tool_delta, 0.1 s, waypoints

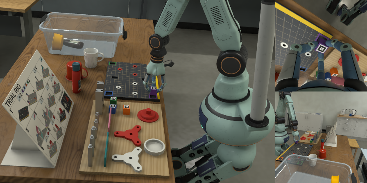R 143 803 1355, 1 100 0, 1 0 -100, 27, tips 0 -19 145, 20 11 146, -20 11 146. Base. Camera 862, 4 52 85, 100 -8 0

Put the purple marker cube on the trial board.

R500500502500500500485t500509496i484494493m515493494 B501500500
